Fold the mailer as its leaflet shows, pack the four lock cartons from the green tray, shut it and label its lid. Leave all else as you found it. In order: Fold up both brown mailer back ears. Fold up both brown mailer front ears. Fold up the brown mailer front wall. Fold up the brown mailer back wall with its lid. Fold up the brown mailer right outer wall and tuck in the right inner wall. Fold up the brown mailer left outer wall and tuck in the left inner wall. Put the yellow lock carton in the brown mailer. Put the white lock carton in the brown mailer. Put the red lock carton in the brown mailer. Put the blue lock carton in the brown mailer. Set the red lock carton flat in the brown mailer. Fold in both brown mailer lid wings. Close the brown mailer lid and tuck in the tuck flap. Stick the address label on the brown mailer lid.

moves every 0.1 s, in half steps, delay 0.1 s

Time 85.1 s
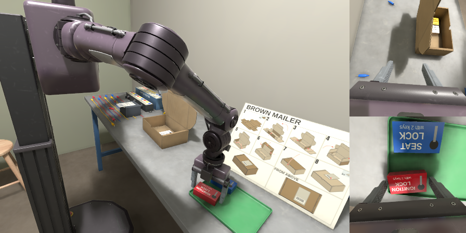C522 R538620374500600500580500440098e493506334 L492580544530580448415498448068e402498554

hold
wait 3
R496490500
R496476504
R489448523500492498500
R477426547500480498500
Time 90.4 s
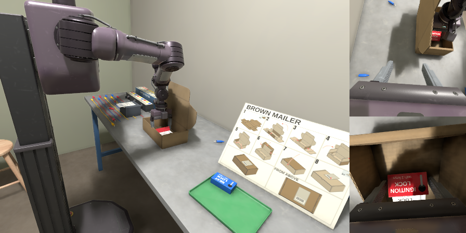C522 R491619486504600494585500553096e499512428 L492580544530579447415498448068e401498554

R504402492508502506503
R514406461508512506500
R526436428508524504500
R539468404506532502500
R548490391502538502500e530494392
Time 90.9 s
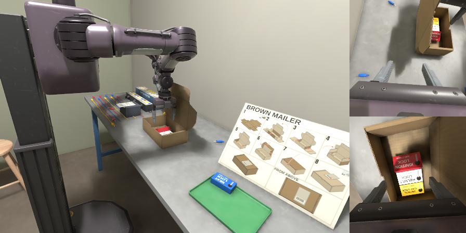C522 R495599476500600501591499541099e508500412 L492580544530579447415498448068e401498554

R556500391500542502500e520494395
R560502393500544500500
R564504394500546500500
R568506396500546502500
R573508398498544502500
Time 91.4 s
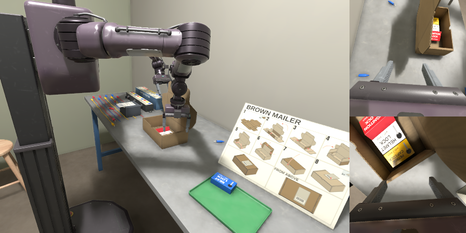C522 R512600447500600502600500501099e513500381 L492580544530579447415498448068e401498554

R575508400498544500500e484502431
R575510404498544500500e485498439
R575508406498542500500e483504449
R575508404498540500500e484506455
R575510404498536500500e486506463
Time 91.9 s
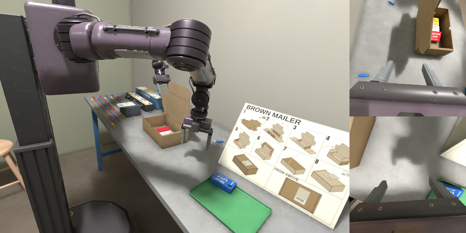C522 R533602420500600501592501460099e508500359 L492581544530580448415498448068e401498554

R573510402498532500500e488506471
R571510400498530498500e491504474
R569508400500528498500
R561506407500524498500
R535504442500514498500
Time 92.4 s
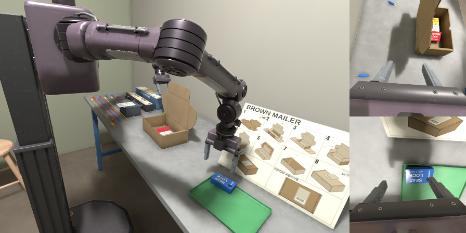C522 R553605393500600500576500435099e504502349 L492580544530580448415498448068e401498554

R509500481
hold
hold
hold
hold
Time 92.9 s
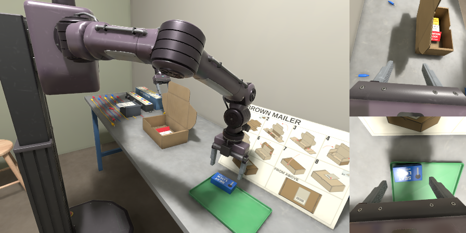C522 R556606388500600500573500432099e503502347 L492580544530580448415498448068e401498554

R498498502
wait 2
R496498500
hold
R498502500
R500530498
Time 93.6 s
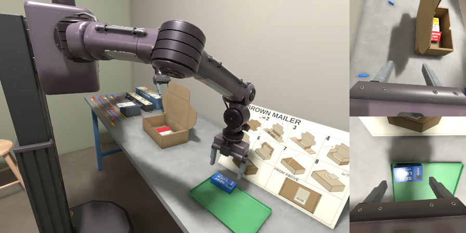C522 R556606388500600500574500432099e503502347 L492580544530580448415498448068e401498554

R500556498500502500500
R498558498
R498542500
R498526500500500500500
R498514500500500500482
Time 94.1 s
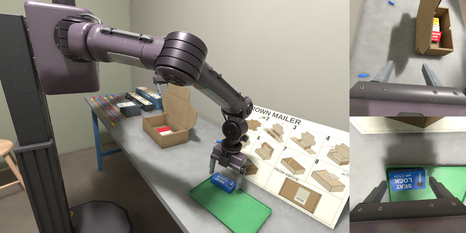C522 R557618388500600500573500432099e505507351 L493580544530580448415498448068e401498554

R496506500
hold
hold
R498498500
hold
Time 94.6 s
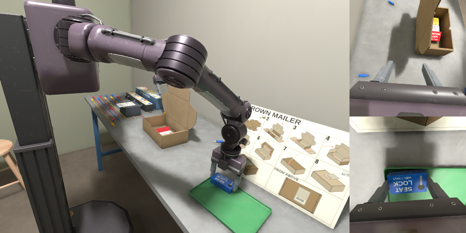C522 R556620388500600500573500432084e505509352 L492580544530580448415498448068e401498554

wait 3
R498490500
R496476502500498500500
R485448519500492500500e498476494
R468426538500482500500e495462490
R449436563500470500500
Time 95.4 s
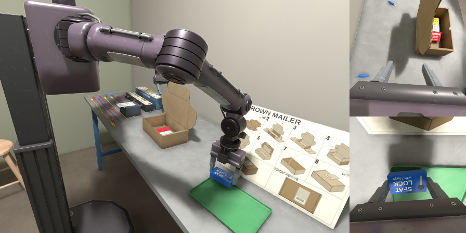C522 R555612391500600500576500435084e505506351 L493580544530580448415498448068e401498554

R436460584500462500500
R433472592500458498500
R433474592500458500500
R431474592500458500500e521486549
R431474590500458500500e521486555
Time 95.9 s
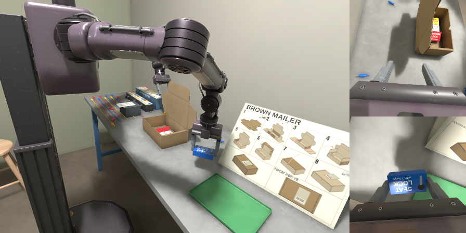C522 R538602414500600500594500467084e506501353 L493580544530580448415498448068e401498554

R429474590500460500500e521488561
R429476588500462500500e520490567
R429478590502464500500e518492571
R429480588502466498500e514494577
R429482588500468498500e511492588
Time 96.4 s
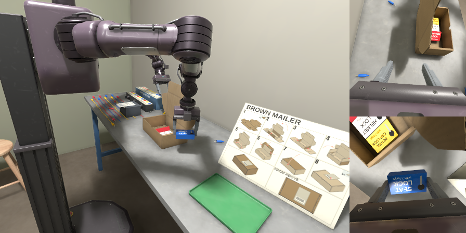C522 R518596439501600501600499504084e511497369 L492580544530580448415498448068e401498554

R427486588500470498500e507496590
R427492588502478500500e499502596
R429500590502484500500
R435510592500484500500
R443514595500484500500
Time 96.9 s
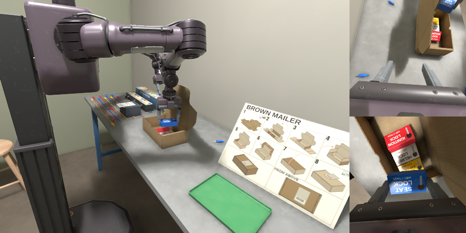C522 R499595465502600501596497527084e512497395 L492580544530580448415498448068e401498554

R447514599500480502500
R451512601500476502500e458510606
R455508603500472502500e448506605
R457506596498470502500e441508599
R473504556500480502500e457508560
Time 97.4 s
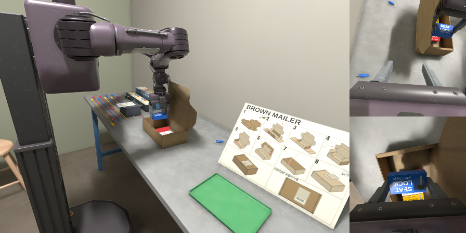C522 R485599494500600500588500548084e502500424 L492581544530579448415498448068e401498554

R491496517
hold
hold
hold
hold
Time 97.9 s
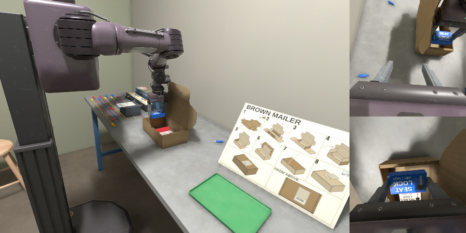C522 R483599498500600500585500553084e497501431 L493580544530580448415498448068e402497554

R500498498
R502498494
hold
hold
hold
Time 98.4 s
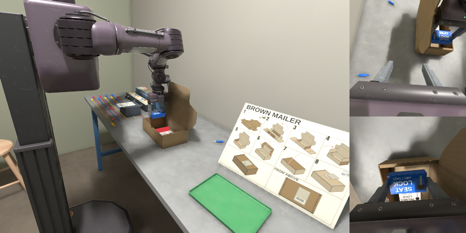C522 R483599498500600500585500553084e497501431 L492581544530579448415498448068e402497554

R498498498
R498518498
R498554496
R500574494
R500572494500500500500
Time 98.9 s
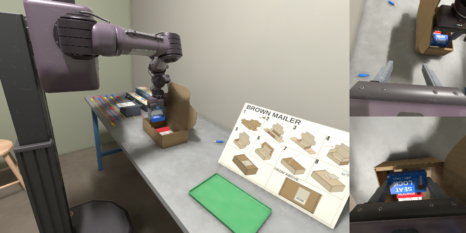C522 R483607498500600500585500553084e496504432 L492580544530579448415498448068e402497554

R500558496
R500542496
R500526496
R498512496
R500506498500500500513
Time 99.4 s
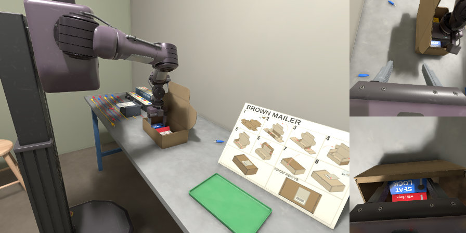C522 R484620498500600500585500553084e494513433 L492580544530579448415498448068e402497554

hold
hold
hold
R500496496
R498490496
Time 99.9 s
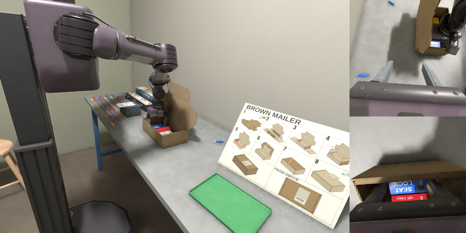C522 R484620498500600500585501553097e493514434 L492581544530579447415498448068e402497554

R501480490
R509466479
R520468467e525476477
R526486455498500498500e523482475
R526506455488500493500e500498500
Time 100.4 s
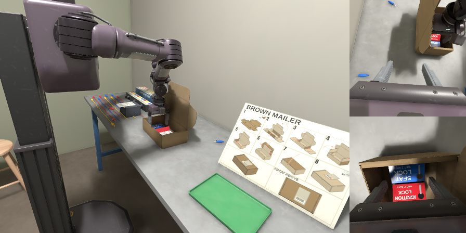C522 R487615493500600500585500553097e497510430 L492580544530579447415498448068e402497554

R522520461473500483500e464512542
R513518475473500483500e453514555
R503506490485500491500e470506532
hold
hold
